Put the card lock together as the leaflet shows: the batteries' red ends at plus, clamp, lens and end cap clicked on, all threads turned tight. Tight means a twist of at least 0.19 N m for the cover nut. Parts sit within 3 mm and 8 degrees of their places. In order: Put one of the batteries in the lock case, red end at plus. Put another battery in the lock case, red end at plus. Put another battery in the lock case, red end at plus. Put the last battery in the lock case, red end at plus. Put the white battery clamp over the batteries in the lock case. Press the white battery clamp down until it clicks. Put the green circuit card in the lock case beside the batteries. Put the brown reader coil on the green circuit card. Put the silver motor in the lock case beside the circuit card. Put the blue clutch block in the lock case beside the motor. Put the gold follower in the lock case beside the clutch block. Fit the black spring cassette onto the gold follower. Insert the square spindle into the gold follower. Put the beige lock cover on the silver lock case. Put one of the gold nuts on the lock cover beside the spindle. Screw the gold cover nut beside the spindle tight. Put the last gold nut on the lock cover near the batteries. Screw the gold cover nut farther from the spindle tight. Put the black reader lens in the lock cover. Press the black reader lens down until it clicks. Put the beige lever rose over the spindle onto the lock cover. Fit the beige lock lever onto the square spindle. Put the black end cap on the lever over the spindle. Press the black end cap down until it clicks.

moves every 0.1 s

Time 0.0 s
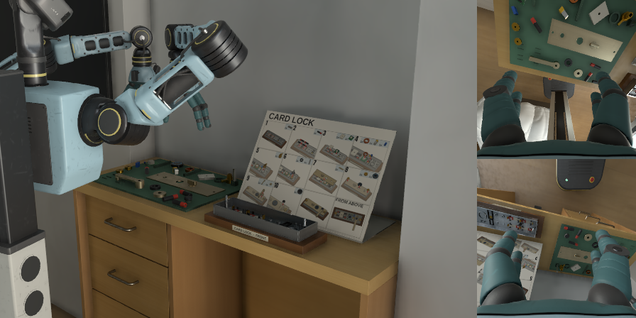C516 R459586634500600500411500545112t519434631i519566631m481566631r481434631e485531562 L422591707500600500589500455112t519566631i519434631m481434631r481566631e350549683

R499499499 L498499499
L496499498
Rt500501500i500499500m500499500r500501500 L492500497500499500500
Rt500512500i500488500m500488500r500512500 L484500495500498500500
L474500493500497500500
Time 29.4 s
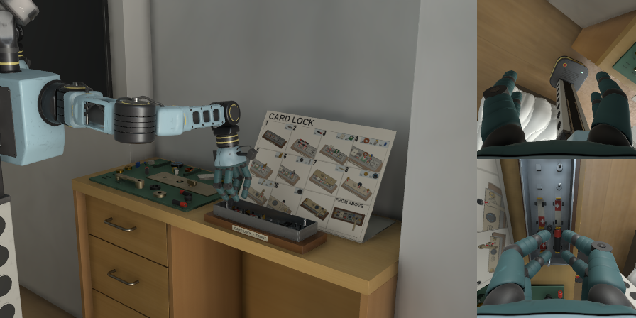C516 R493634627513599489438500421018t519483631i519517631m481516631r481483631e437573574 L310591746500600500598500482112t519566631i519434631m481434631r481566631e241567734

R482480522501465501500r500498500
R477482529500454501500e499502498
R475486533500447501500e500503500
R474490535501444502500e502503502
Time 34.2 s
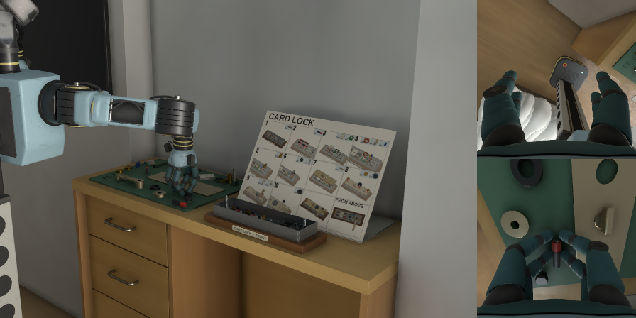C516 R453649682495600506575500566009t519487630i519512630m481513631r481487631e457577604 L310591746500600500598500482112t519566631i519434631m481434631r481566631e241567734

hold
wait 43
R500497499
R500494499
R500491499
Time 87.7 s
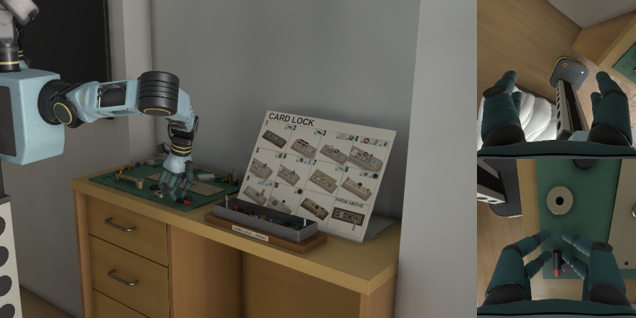C516 R448647666481597515565501576016t519484630i519516630m481516630r481484630e449560590 L310591746500600500598500482112t519566631i519434631m481434631r481566631e241566734

R499505499t500499501i500501501m500501501r500499501
Ri500502501r500498501
hold
hold
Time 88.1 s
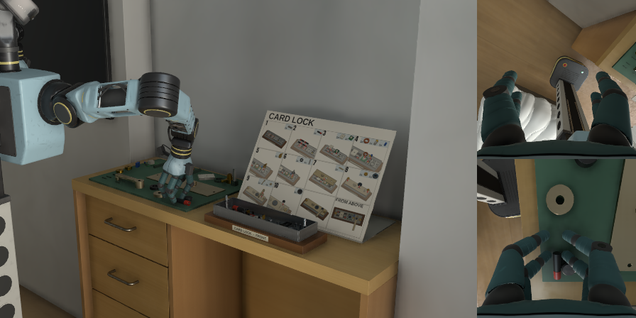C516 R448648666482597515565500576018t519483631i519517631m481516631r481484631e449561590 L310591746500600500598500482112t519566631i519434631m481434631r481566631e241566734

Rt500506500i500496501m500496501r500504501
Ri500495500
Rt500506500m500496500
Rt500502499i500497499r500504499
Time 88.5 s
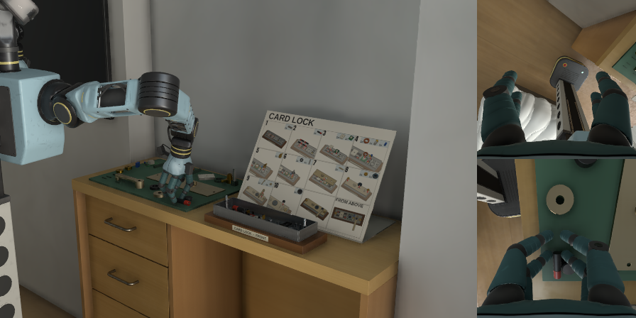C516 R448648666482597515565500576008t519489631i519513631m481515632r481486632e449560590 L310591746500600500598500482112t519566631i519434631m481434631r481566631e241566734

Rt500503499i500496499m500494498r500506498
Ri500496499
hold
hold
R499500501m500496499
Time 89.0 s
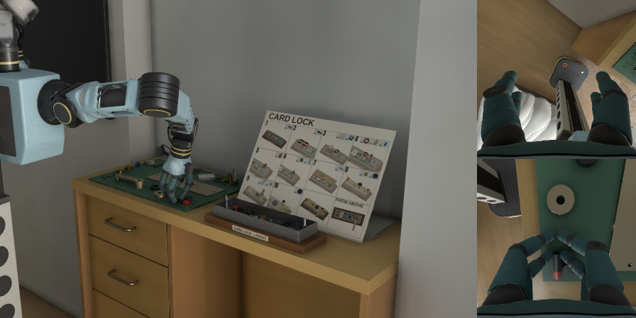C516 R448648666482597515565501576002t519491630i519509630m481513631r481487631e449561590 L310591746500600500598500482112t519566631i519434631m481434631r481566631e241566734

R497500503t500499501i500502501m500497500r500503500
R495500505i500502501r500504500
R492500506m500496500
R491501507t500499500r500505499
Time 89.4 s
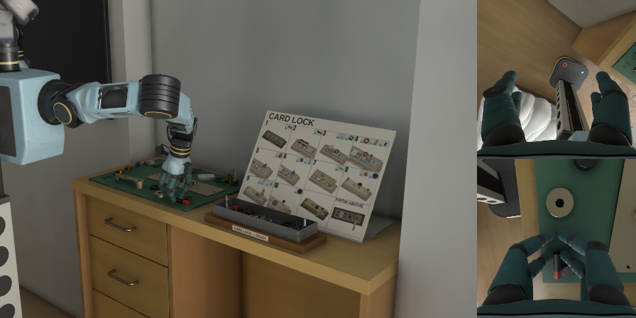C516 R447648667482597515565501576004t519490631i519510631m481513632r481487632e450562590 L310591746500600500598500482112t519566631i519434631m481434631r481566631e241566734

R491501507m500495499
R491501506r500505498
R492501505m500495498r500506498
Rm500494498
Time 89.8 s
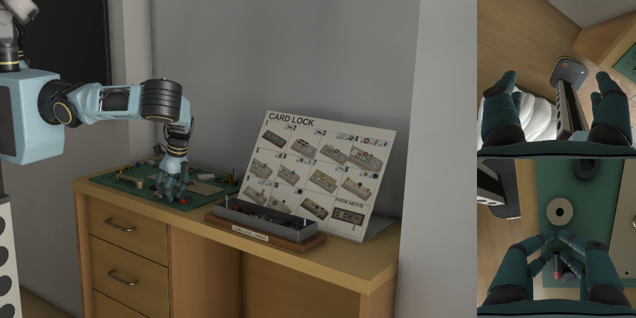C516 R445648669482597515565501576005t519489631i519510631m481513632r481487632e450564591 L310591746500600500598500482112t519566631i519434631m481434631r481566631e241566734

Rr500507498
R498501501
Rm500493498r500507497
Rr500508497
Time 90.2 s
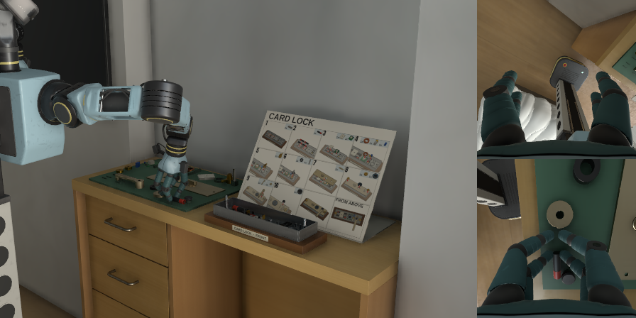C516 R444648670482597515565501576005t519489631i519510631m481513632r481487632e451565591 L310591746500600500598500482112t519566631i519434631m481434631r481566631e241566734

hold
Rm500492497r500509497
hold
Rt500492500i500508500m500501498r500500497
Rm500502498r500499497
Rm500503498r500498497
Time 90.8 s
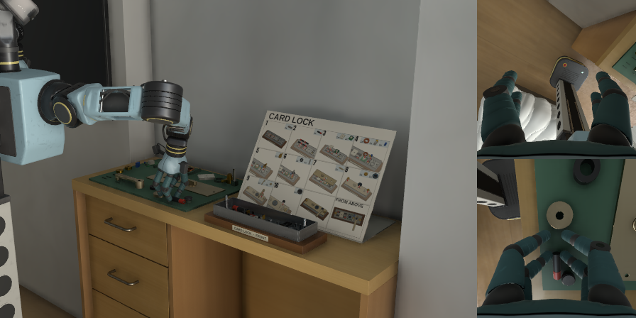C516 R444649670482597515565501576018t519483631i519516631m481514630r481486630e451565591 L310591746500600500598500482112t519566631i519434631m481434631r481566631e241566734

Rm500503499r500498498
Rm500504499r500497500
Rm500503501r500497502
R499498499m500503501r500497502
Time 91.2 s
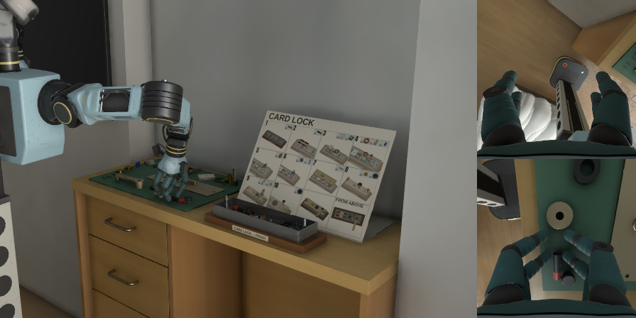C516 R444649670482597515565501576021t519481631i519518631m481517630r481483630e451565591 L310591746500600500598500482112t519566631i519434631m481434631r481566631e241566734

R499496499
R499492499m500501501
R500487499
R500482500
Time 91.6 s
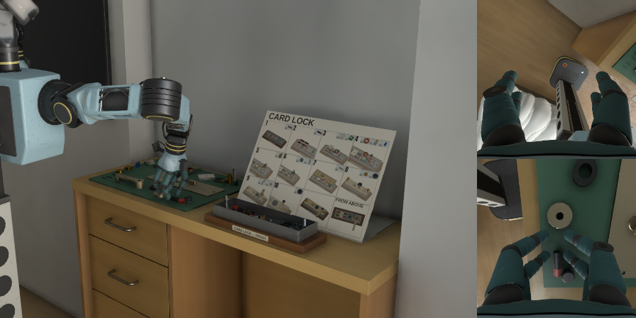C516 R444646670482597515565500576021t519481631i519518631m481519631r481482631e450564591 L310591746500600500598500482112t519566631i519434631m481434631r481566631e241566734

R500480500
R499482500
R499486499
R499491499
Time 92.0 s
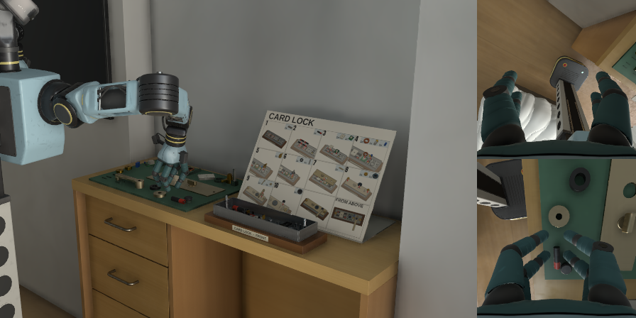C516 R444640670482597515565500576021t519481631i519518631m481519631r481482631e449561590 L310591746500600500598500482112t519566631i519434631m481434631r481566631e241566734

hold
hold
hold
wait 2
R503497497498500497500
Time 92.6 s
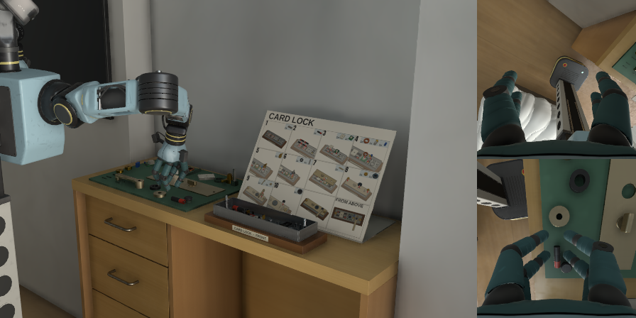C516 R444640670482597515565501576021t519481631i519518631m481519631r481482631e449560590 L310591746500600500598500482112t519566631i519434631m481434631r481566631e241566734

R506496495496499495500
R508494493494499492500
R509495492493499491500
R507496493494499492500
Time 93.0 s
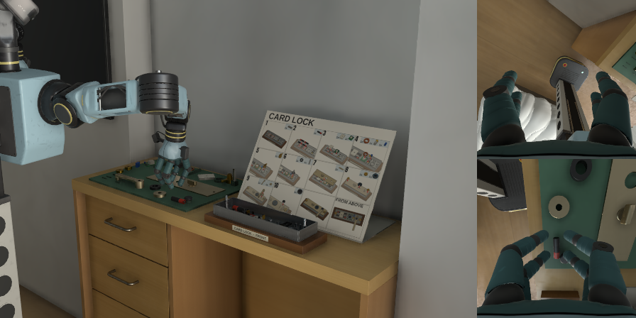C516 R447638668490599509564500576021t519481631i519518631m481519631r481482631e449560590 L310591746500600500598500482112t519566631i519434631m481434631r481566631e241566734

R505498495496499494500
R502500497
R500502498
R499503499499500500500
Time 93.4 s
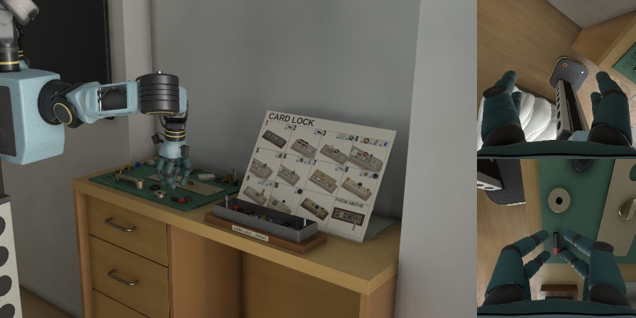C516 R448638667493600506564500577021t519481631i519518631m481519631r481482631e449560590 L310591746500600500598500482112t519566631i519434631m481434631r481566631e241566734

R499503499
hold
hold
hold
R499508499
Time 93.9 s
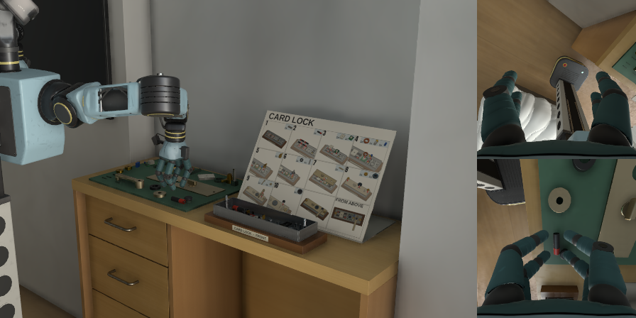C516 R448639667493600505564500577021t519481631i519518631m481519631r481482631e450562591 L310591746500600500598500482112t519566631i519434631m481434631r481566631e241566734

R500517499
R500522499
R500522499
R499518498501501499500
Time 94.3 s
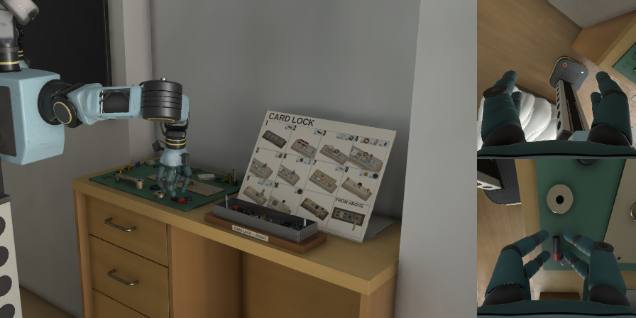C516 R448645667493600505564501577021t519481631i519518631m481519631r481482631e451565591 L310591746500600500598500482112t519566631i519434631m481434631r481566631e241566734

R499514499
R499509499
R500505499500500500500
hold
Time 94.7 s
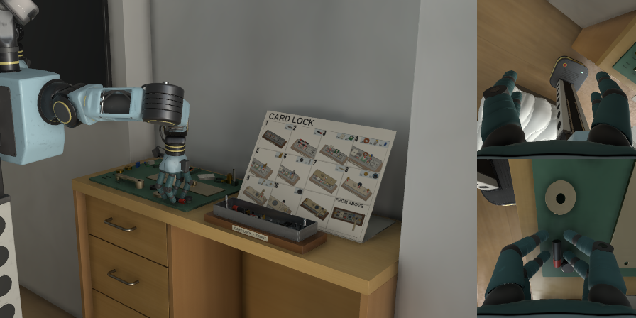C516 R448649666493600506564500576021t519481631i519518631m481519631r481482631e451567592 L310591746500600500598500482112t519566631i519434631m481434631r481566631e241566734

hold
hold
Rt500505500i500495500m500495500r500504500
hold
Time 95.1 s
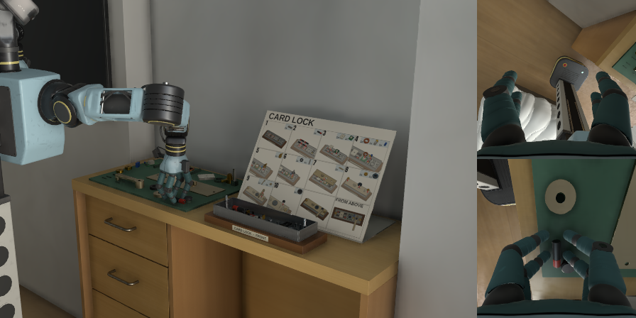C516 R448649666493600506564500577017t519483631i519517631m481517631r481483631e451567592 L310591746500600500598500482112t519566631i519434631m481434631r481566631e241566734

Rt500505500i500495500m500495500r500504500
Rt500505500i500495500m500495500r500504500
Rm500496500r500504500
Rt500502499i500497499m500497499r500502499
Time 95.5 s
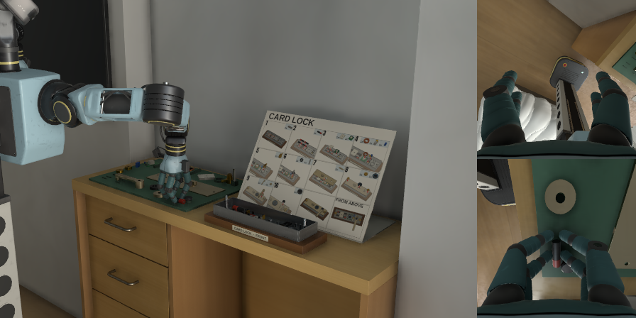C516 R448649666493600506564500577007t519489631i519511631m481513632r481486631e451567592 L310591746500600500598500482112t519566631i519434631m481434631r481566631e241566734

R499500499t500500499r500502499
hold
hold
hold
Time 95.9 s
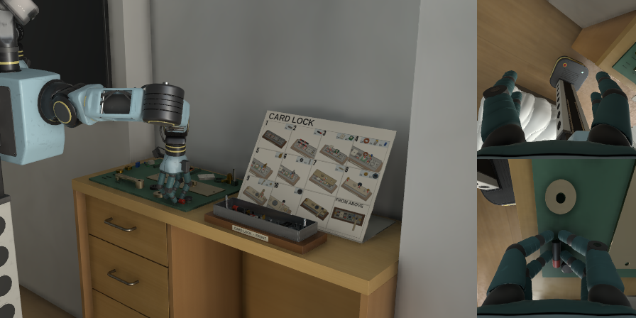C516 R448649666493600506564500577006t519489630i519510630m481513631r481486631e451567592 L310591746500600500598500482112t519566631i519434631m481434631r481566631e241566734

R499497500
R499495500
R499491499
R500488499
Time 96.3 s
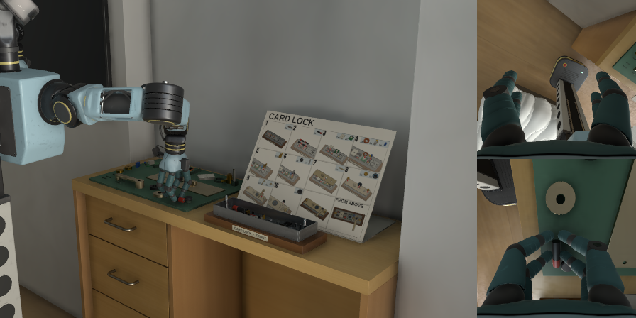C516 R448647666493600506564500577006t519489630i519510630m481513631r481486631e451566592 L310591746500600500598500482112t519566631i519434631m481434631r481566631e241566734

R500485499
R500485499
R499487499
R499491500
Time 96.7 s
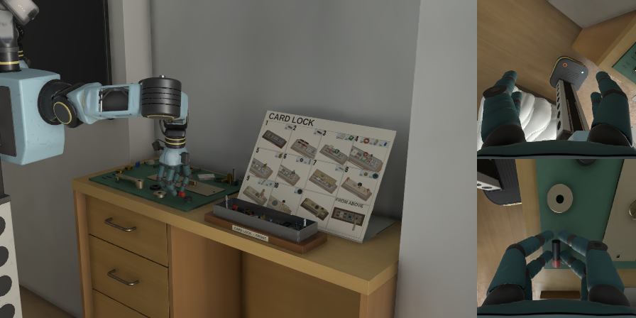C516 R448643666493600506564500576006t519489630i519510630m481513631r481486631e450563591 L310591746500600500598500482112t519566631i519434631m481434631r481566631e241566734

R499495500
hold
hold
hold
R505489495499491500500
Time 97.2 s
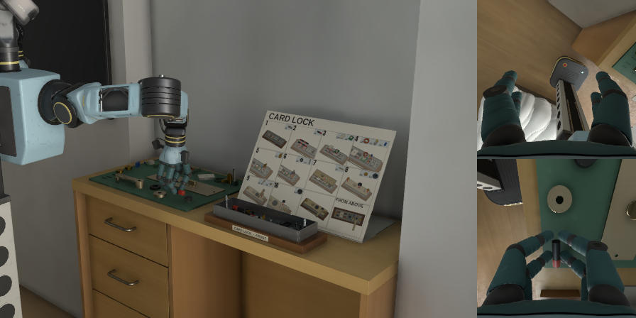C516 R448642667493600506564500577006t519489630i519510630m481513631r481486631e450563591 L310591746500600500598500482112t519566631i519434631m481434631r481566631e241566734

R512480490498481500500
R522476483496468500500
R528478478495460501500e494489494
R524485481496467501500e497513491
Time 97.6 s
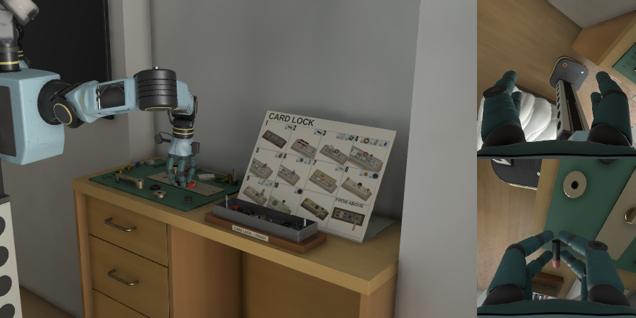C516 R455635661492600499534503594006t519489630i519510630m481513631r481486631e448558590 L310591746500600500598500482112t519566631i519434631m481434631r481566631e241566734

R514492489497479501500e500522491
Re502521495
hold
hold
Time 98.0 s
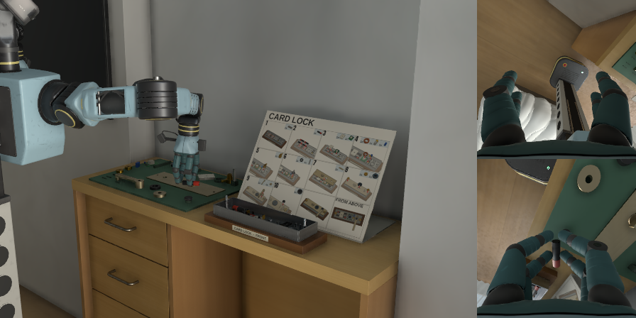C516 R457634660491600497522505597006t519489630i519510630m481513631r481486631e448563588 L310591746500600500598500482112t519566631i519434631m481434631r481566631e241567734

hold
hold
hold
R505495495499510500500
R510490491499521500500
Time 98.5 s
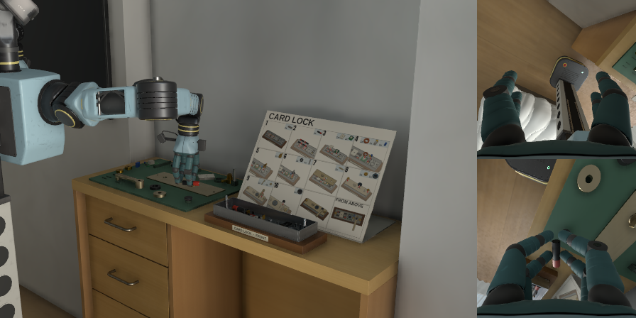C516 R457634659492600496524506597006t519489630i519510630m481513631r481486631e448563588 L310591746500600500598500482112t519566631i519434631m481434631r481566631e241567734

R518488485497536500500
R523489481496546501500
R527492479496553502500
R528494478496555502500
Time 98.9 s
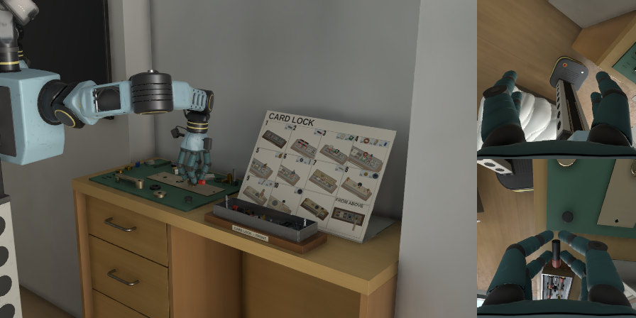C516 R464630654489599497565509576006t519489630i519510630m481513631r481486631e446558585 L310591746500600500598500482112t519566631i519434631m481434631r481566631e241567734

R528495478496556503500
R528496477496555503500
R528497478497555503500
R528498477498555504500
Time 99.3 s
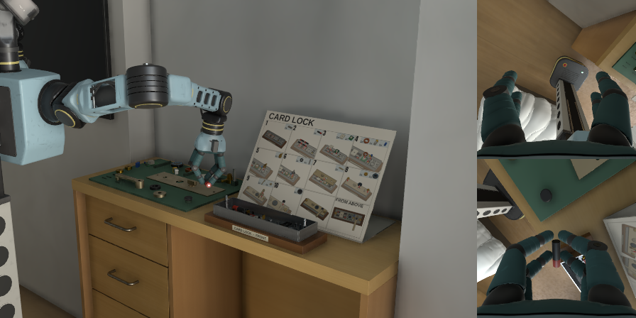C516 R474629647484599502596515523006t519489630i519510630m481513631r481486631e443555584 L310591746500600500598500482112t519566631i519434631m481434631r481566631e241567734

R528499477499556504500
R527499477499556504500
R527500477500556504500
R527500477501555504500
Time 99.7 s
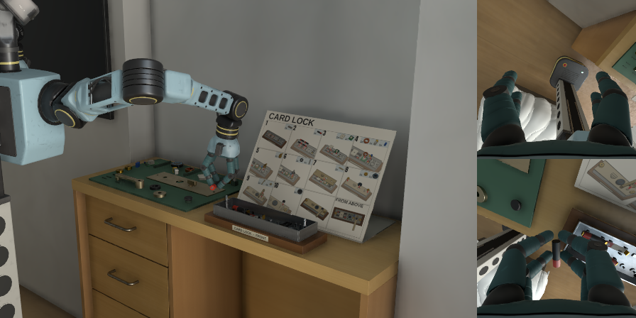C516 R483629641483598511590520461006t519489630i519510630m481513631r481486631e441552583 L310591746500600500598500482112t519566631i519434631m481434631r481566631e241567734

R527501477502555504500
R527501477502555504500
R527502477503556504500
R527503477504556503500
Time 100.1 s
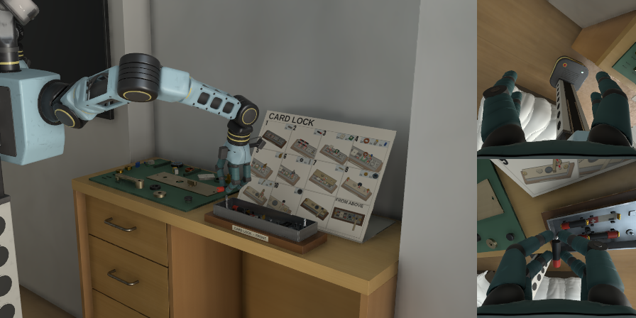C516 R492630634488597522549525416006t519489630i519510630m481513631r481486631e439549582 L310591746500600500598500482112t519566631i519434631m481434631r481566631e241567734

R527504478504556502500
R526505477504556501500
R526506478504556501500
R525508478505555500500
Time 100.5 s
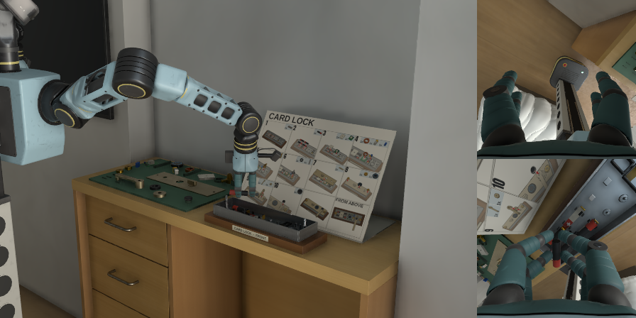C516 R502632627503595530489530405006t519489630i519510630m481513631r481486631e437546581 L310591746500600500598500482112t519566631i519434631m481434631r481566631e241566734

R523510480504549499500e498494502
R519512483504542499500
R513512488502530499500
R508512493502519499500
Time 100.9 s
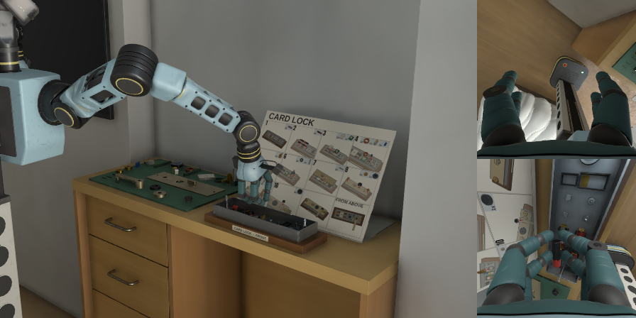C516 R509636621518594529445534424006t519489630i519510630m481513631r481486631e437545582 L310591746500600500598500482112t519566631i519434631m481434631r481566631e241567734

R503510496500510499500
R501508498
R499506499
R499504500
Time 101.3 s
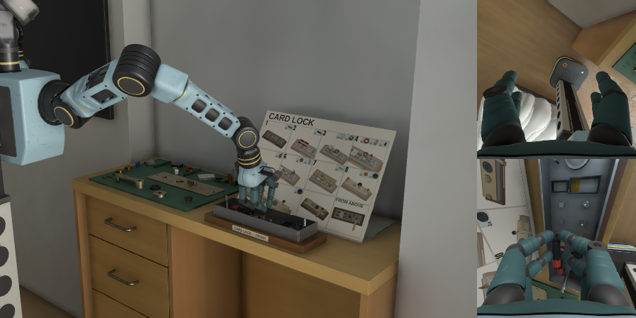C516 R510639620521594527438535429006t519489630i519510630m481513631r481486631e438546583 L310591746500600500598500482112t519566631i519434631m481434631r481566631e241567734

hold
R499501500
hold
hold
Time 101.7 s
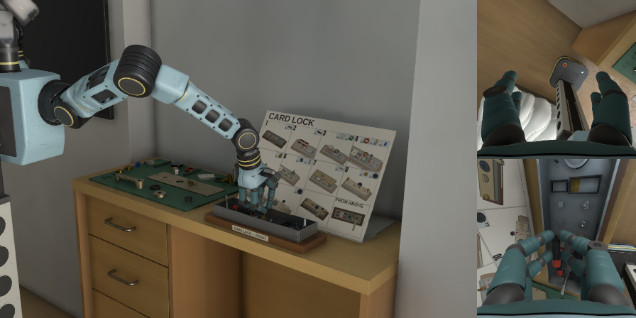C516 R510640620521594527439535429006t519489630i519510630m481513631r481486631e438546583 L310591746500600500598500482112t519566631i519434631m481434631r481566631e241567734

hold
R498501500501500501500
R498503500
R498506500501499501500
R499507499
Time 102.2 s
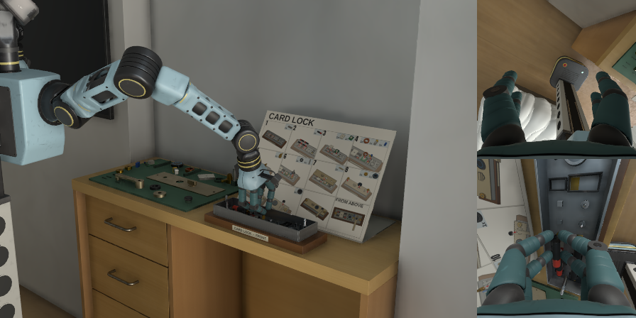C516 R510641620520594528438535429006t519489630i519510630m481513631r481486631e439547583 L310591746500600500598500482112t519566631i519434631m481434631r481566631e241567734

R499506499
R499505499
R499503499
R500502499
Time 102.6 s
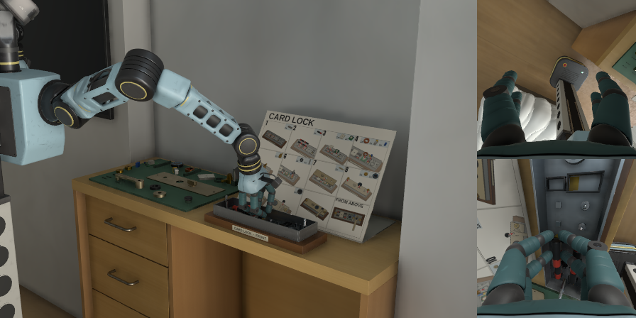C516 R510643620520594528439535429006t519489630i519510630m481513631r481486631e439548583 L310591746500600500598500482112t519566631i519434631m481434631r481566631e241567734

R500501498
R501500498
R500500498500501499500
R500500499499501498500
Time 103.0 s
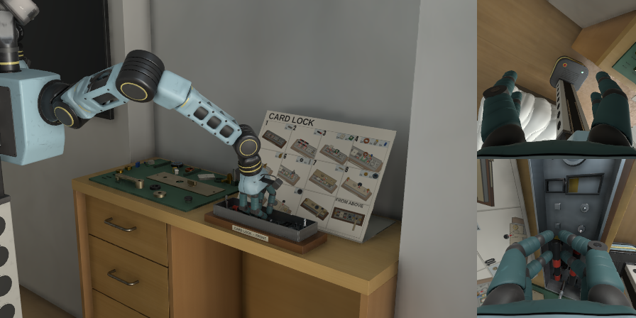C516 R511643620520594528439535429006t519489630i519510630m481513631r481486631e440549583 L310591746500600500598500482112t519566631i519434631m481434631r481566631e241567734

R499500500498502497500
R498500501497502497500
R498501501496502496500
R497502501496502496500
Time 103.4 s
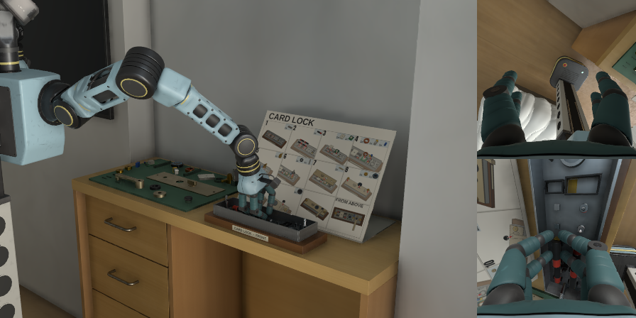C516 R511644620524594525438535429006t519489630i519510630m481513631r481486631e440547584 L310591746500600500598500482112t519566631i519434631m481434631r481566631e241567734

hold
hold
hold
R499500500
